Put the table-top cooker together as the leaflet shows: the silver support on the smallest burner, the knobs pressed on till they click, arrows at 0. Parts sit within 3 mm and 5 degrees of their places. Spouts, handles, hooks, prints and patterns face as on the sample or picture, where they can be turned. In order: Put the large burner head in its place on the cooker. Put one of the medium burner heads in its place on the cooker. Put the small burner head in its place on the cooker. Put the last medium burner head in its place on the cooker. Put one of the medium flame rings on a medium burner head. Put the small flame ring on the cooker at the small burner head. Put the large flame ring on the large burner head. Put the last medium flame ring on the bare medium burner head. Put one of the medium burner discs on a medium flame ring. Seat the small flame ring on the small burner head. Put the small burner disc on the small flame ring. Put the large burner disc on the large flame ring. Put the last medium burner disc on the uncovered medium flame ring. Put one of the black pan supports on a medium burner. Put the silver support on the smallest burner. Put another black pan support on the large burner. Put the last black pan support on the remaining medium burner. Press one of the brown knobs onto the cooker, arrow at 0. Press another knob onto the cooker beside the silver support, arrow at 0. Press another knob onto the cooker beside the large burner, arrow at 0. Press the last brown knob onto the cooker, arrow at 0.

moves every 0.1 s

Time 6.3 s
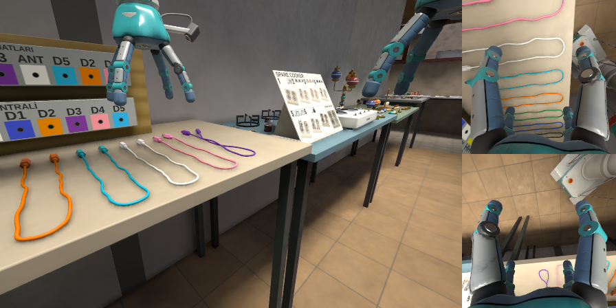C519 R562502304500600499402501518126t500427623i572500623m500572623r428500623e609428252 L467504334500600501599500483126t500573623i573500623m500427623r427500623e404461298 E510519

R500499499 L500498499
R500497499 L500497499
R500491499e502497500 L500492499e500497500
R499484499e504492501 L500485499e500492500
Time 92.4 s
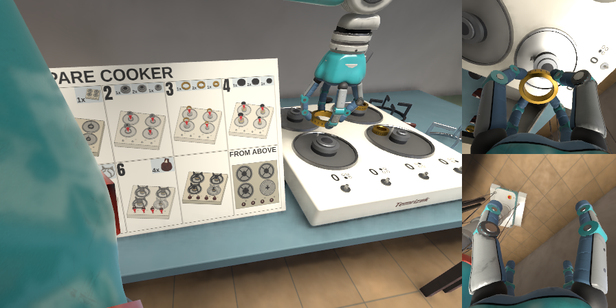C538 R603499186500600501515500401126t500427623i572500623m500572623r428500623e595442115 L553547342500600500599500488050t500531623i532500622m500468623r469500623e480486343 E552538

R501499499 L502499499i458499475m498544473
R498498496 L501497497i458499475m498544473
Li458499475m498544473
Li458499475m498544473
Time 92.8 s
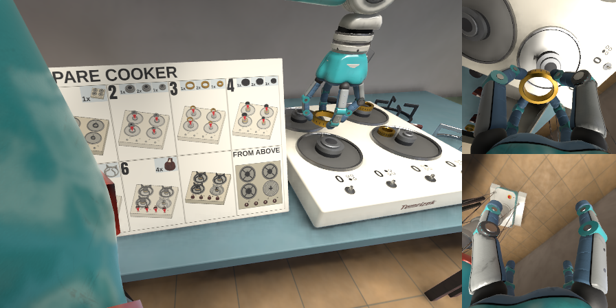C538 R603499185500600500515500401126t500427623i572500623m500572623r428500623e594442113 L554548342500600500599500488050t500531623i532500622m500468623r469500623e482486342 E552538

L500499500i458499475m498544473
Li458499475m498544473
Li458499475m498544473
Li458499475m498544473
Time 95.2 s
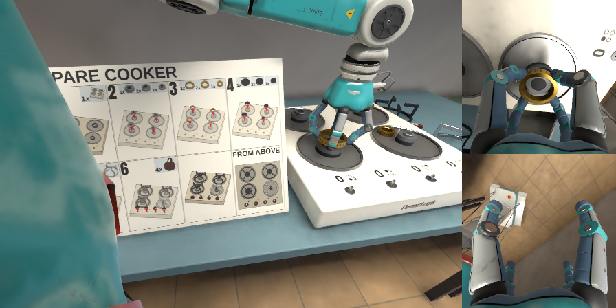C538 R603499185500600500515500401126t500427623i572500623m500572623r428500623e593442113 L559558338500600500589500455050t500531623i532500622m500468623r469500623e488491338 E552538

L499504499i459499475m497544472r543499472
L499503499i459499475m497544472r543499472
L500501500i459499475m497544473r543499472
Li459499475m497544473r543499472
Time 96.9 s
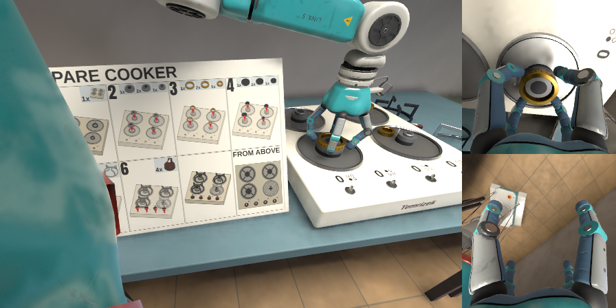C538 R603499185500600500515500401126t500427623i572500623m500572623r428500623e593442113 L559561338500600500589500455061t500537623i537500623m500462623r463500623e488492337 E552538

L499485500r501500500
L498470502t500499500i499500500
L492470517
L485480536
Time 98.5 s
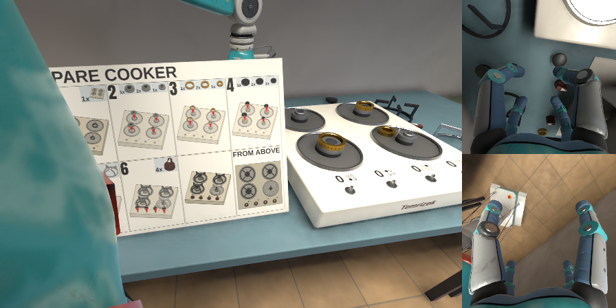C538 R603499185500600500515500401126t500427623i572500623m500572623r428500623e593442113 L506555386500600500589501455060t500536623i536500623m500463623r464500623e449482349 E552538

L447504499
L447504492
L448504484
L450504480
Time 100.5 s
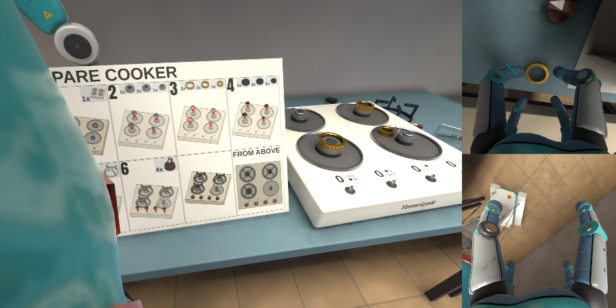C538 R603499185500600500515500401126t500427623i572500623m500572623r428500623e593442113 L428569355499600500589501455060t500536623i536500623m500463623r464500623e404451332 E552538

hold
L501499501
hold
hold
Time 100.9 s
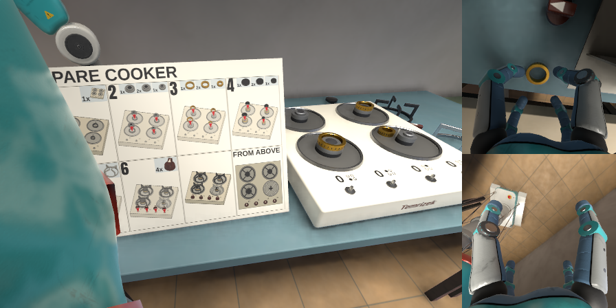C538 R603499185500600500515500401126t500427623i572500623m500572623r428500623e593442113 L428569355499600500589501455060t500536623i536500623m500463623r464500623e404452332 E552538

L498506500500499499500
L498514501
L498520501
L499523501
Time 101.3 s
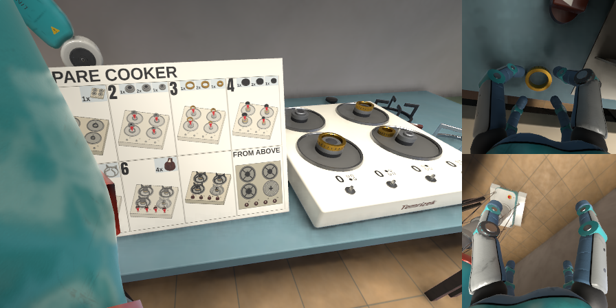C538 R603499185500600500515500401126t500427623i572500623m500572623r428500623e593442113 L427576356500600500589500455060t500536623i536500623m500463623r464500623e404457333 E552538

L500519500t500493499i491500498m500509498r510500498
L500511500t500498500i498500500m500503500r502500500
L499504499t500491498i488500497m500513497r512500497
L499501499t500502501i502500501m500498501r497500501
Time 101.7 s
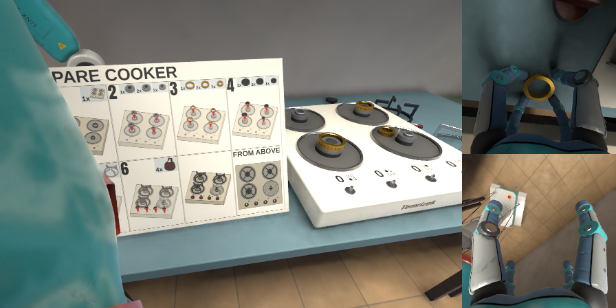C538 R603499185500600500515500401126t500427623i572500623m500572623r428500623e593442113 L427581356500600500590500455046t500530622i529500622m500471622r471500622e404462334 E552538

hold
L500499500t500496499i494500499m500506499r506500499
Lt500479492i472500489m500528488r529500488
Lt500468483i458500474m500543473r543500473
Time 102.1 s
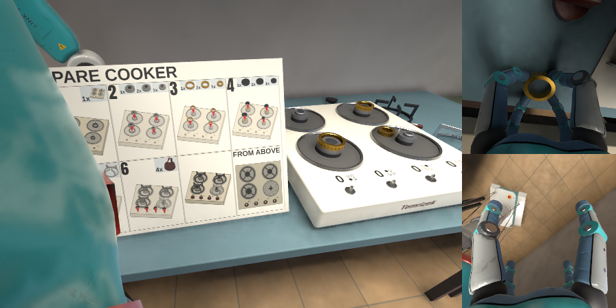C538 R603499185500600500515500401126t500427623i572500623m500572623r428500623e593442113 L428581356500600500589500455041t500528622i527500622m500473622r473500622e404463334 E552538

Lt500494498i491500497m500509497r510500497
Lt500481492i473500487m500526487r527500487
Lt500470483i459500472m500540472r541500472
Lt500468481i457500469m500543469r543500468
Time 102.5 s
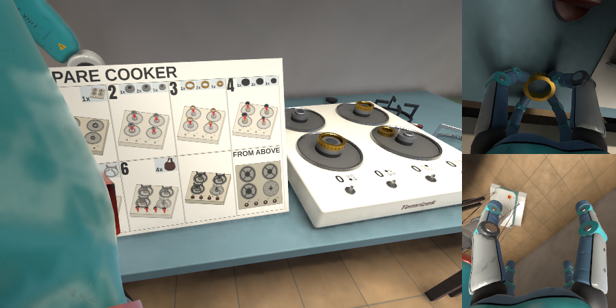C538 R603499185500600500515500401126t500427623i572500623m500572623r428500623e593442113 L428581356500600500589500455040t500527622i527500621m500474621r473500622e404463334 E552538

Lm500542469
hold
hold
L500483500
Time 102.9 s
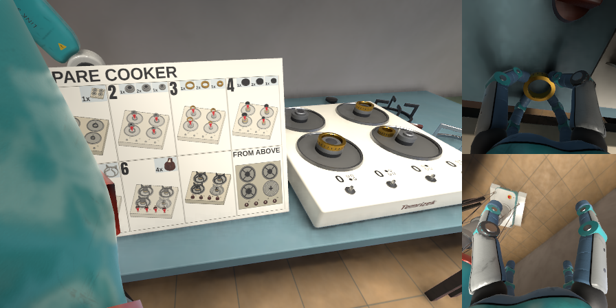C538 R603499185500600500515500401126t500427623i572500623m500572623r428500623e593442113 L428580355500600500589500455039t500527622i526500621m500474621r474500622e404463334 E552538

L503469502
L515465508
L528469514
L536475519
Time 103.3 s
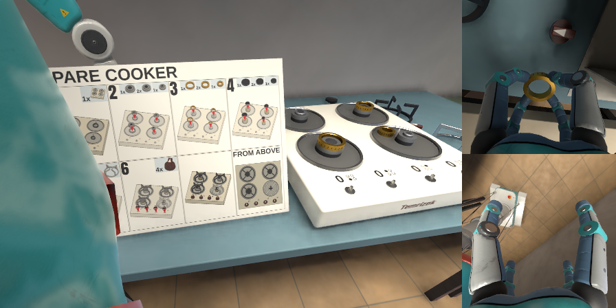C538 R603499185500600500515500401126t500427623i572500623m500572623r428500623e593442113 L436566360500600500589500455039t500527622i526500621m500474621r474500622e404454333 E552538

L541481521
L543484521
L543485521
L544486517
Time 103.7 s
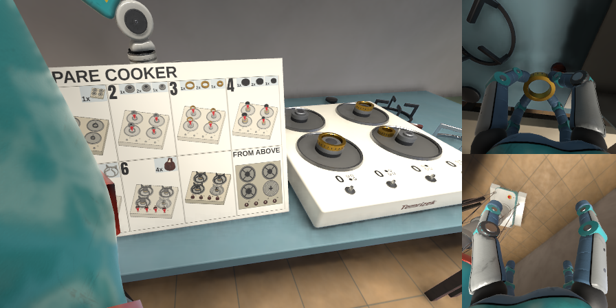C538 R603499185500600500515500401126t500427623i572500623m500572623r428500623e593442113 L455560369500600500590500455039t500527622i526500621m500474621r474500622e408459336 E552538

L546487511
L547487505500501500500e521516513
L548487501
L548487498
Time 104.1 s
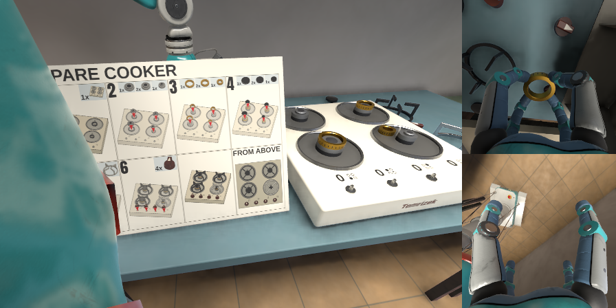C538 R603498185500600500515500401126t500427623i572500623m500572623r428500623e593442113 L476554371500600500589500455039t500527622i526500621m500474621r474500622e417466342 E552538

L548487496
L548487496
L547488495
L542489496
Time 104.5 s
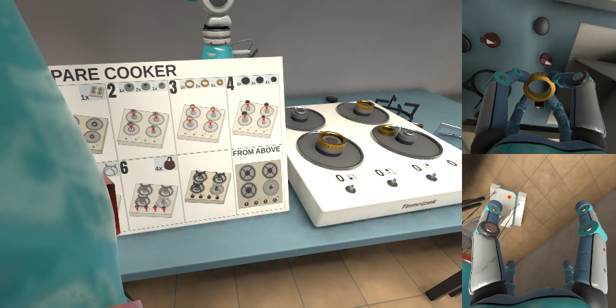C538 R603498185500600500515500401126t500427623i572500623m500572623r428500623e593442113 L497549369500600500589500455039t500527622i526500621m500474621r474500622e429473347 E552538

L534490497
L519494498
hold
L499499499
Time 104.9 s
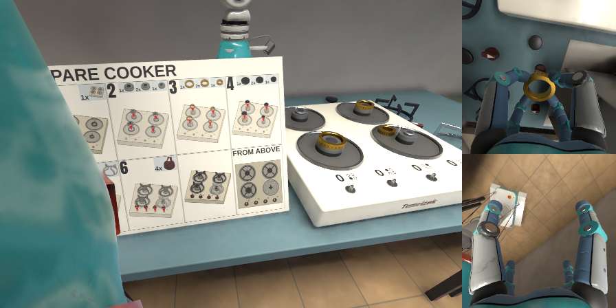C538 R603498185500600500515500401126t500427623i572500623m500572623r428500623e593442113 L504547369500600500589500455039t500527622i526500621m500474621r474500622e437476348 E552538

hold
hold
hold
B504500500
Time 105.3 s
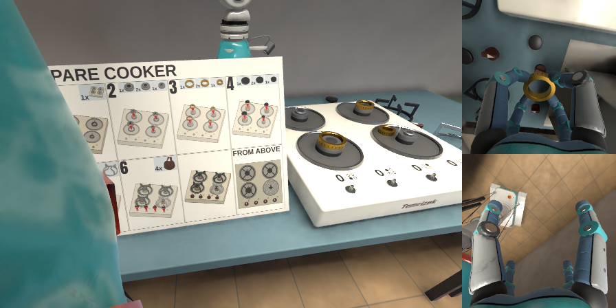C538 R603498185500600500515500401126t500427623i572500623m500572623r428500623e593442113 L504547369500600500589500455039t500527622i526500621m500474621r474500622e437476348 E552538

B516500500
B531500501
B543500501
B549500502
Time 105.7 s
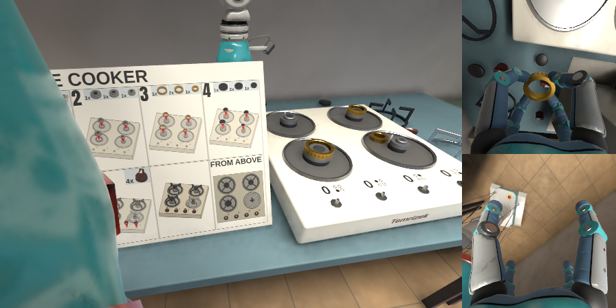C538 R603498185500600500515500401126t500427623i572500623m500572623r428500623e591442111 L504547369500600500589500455039t500527622i526500621m500474621r474500622e434476346 E552538

B550500502
B545500502
B535500501
B520500501
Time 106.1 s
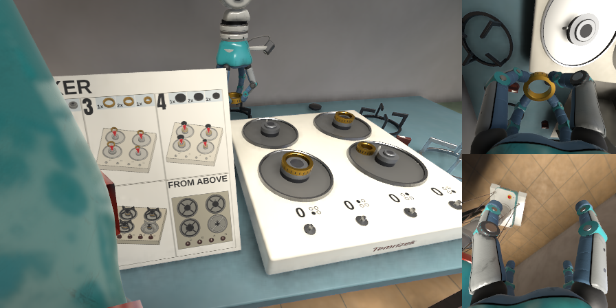C538 R603498185499600500515500401126t500427623i572500623m500572623r428500623e592442112 L504547368500600500589500455039t500527622i526500621m500474621r474500622e435476347 E552538

hold
hold
hold
hold
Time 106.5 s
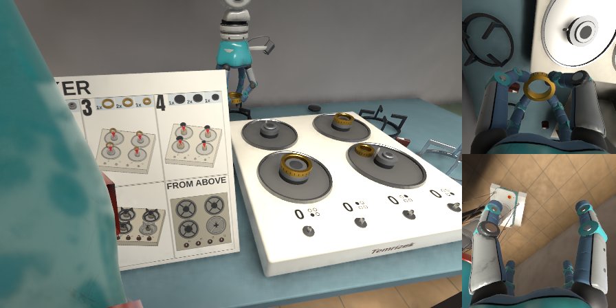C538 R603498185500600500515500401126t500427623i572500623m500572623r428500623e593442113 L504547369500600500589500455039t500527622i526500621m500474621r474500622e437476348 E552538

hold
hold
L500498497
L512501492500503500500
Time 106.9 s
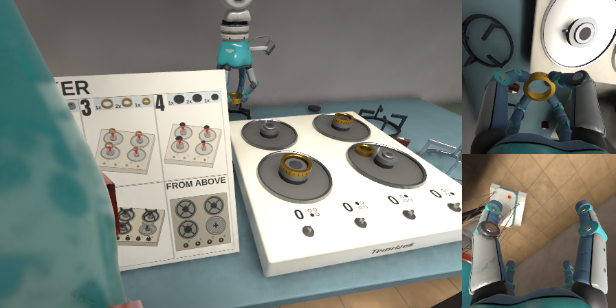C538 R603498185500600500515500401126t500427623i572500623m500572623r428500623e594442113 L505547368500600500589500454039t500527622i526500621m500474621r474500622e437476349 E552538

L526504485500506500500
L536506479500508500500
L539507477500509500500
L535507478500508500500
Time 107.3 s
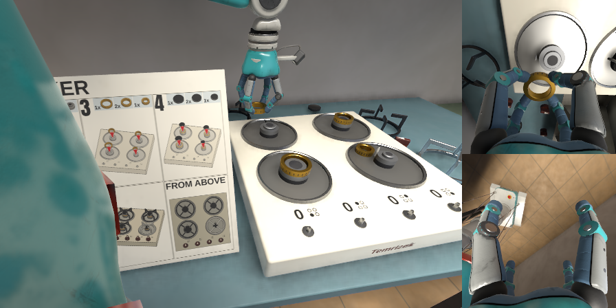C538 R603498185500600500515500401126t500427623i572500623m500572623r428500623e593442113 L520551359500600500583500444039t500527622i526500621m500474621r474500622e448481349 E552538

L529506482500506500500
L517503490500504500500
hold
hold
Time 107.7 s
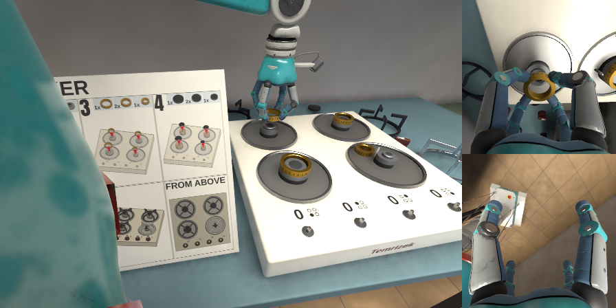C538 R603498185500600500515500401126t500427623i572500623m500572623r428500623e593442113 L527552355500600500580500440039t500527622i526500621m500474621r474500622e456484348 E552538

hold
L499505500
L500511500
L500511500
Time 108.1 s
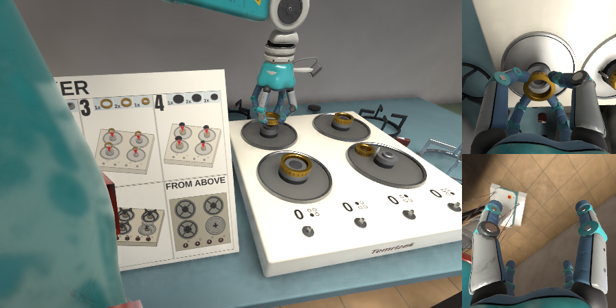C538 R603498185500600500515500401126t500427623i572500623m500572623r428500623e593442113 L527556356500600500580500440039t500527622i526500621m500474621r474500622e456486348 E552538

L499508500
L499506500
L499504499
L499504499
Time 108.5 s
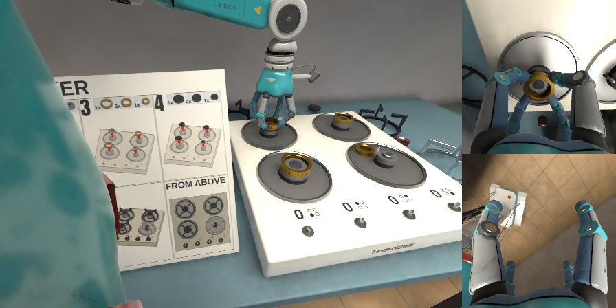C538 R603498185500600500515500401126t500427623i572500623m500572623r428500623e593442113 L527559356500600500580500440039t500527622i526500621m500474621r474500622e457487348 E552538

L500503500
L500501500
hold
hold
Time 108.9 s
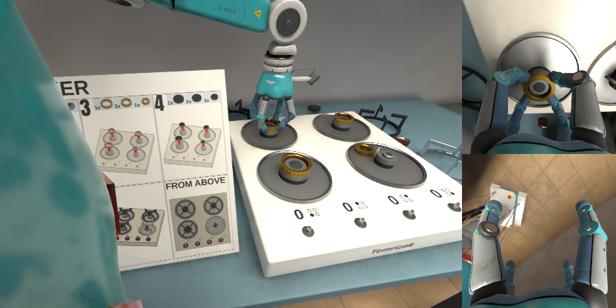C538 R603498185500600500515500401126t500427623i572500623m500572623r428500623e593442113 L527560356500600500580500440039t500527622i526500621m500474621r474500622e457488347 E552538

Lt500483493i475500488m500525488r525500488
Lt500500501i499500500m500501500r501500500
Lt500501500i501500500m500499500r499500500
Lt500502500i502500500m500498500r498500500
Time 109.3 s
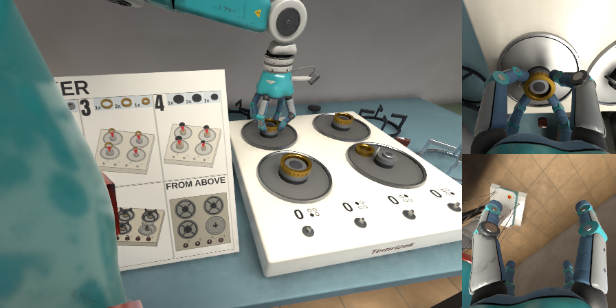C538 R603498185500600500515500401126t500427623i572500623m500572623r428500623e593442113 L527559356500600500580500440044t500529622i529500622m500472622r471500622e457488347 E552538

Lt500501499
hold
L499491500t500505500i506500500m500494500r494500500
L499475500t500506501i506500501m500493501
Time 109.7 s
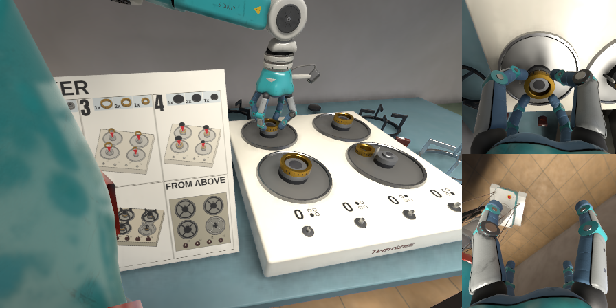C538 R603498185500600500515500401126t500427623i572500623m500572623r428500623e593442113 L527557356500600500580500440051t500533622i532500622m500469622r468500622e457487348 E552538

L490469507i506500501r494500501
L473477518
L461490527m500498500
L457500530
